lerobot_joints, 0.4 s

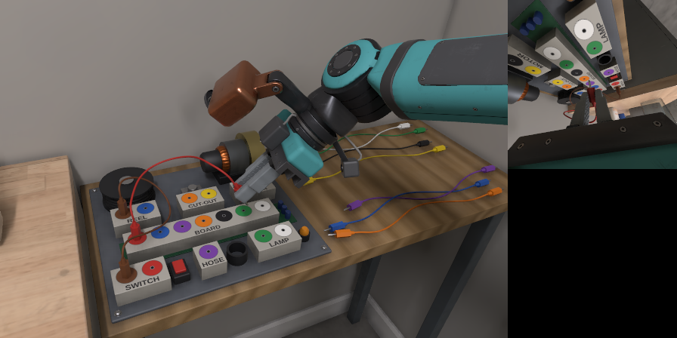R joints -22 -10 121 46 58 -87, 504 322 104, 4 67 -74, -100 5 -1, 12. Camera 52 408 461, 80 -18 -57, -18 -98 5
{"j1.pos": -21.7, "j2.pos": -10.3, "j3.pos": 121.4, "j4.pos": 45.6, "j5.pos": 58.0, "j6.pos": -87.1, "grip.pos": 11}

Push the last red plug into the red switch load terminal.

{"j1.pos": -34.0, "j2.pos": -14.3, "j3.pos": 132.5, "j4.pos": 80.3, "j5.pos": 35.5, "j6.pos": -99.7, "grip.pos": 0}
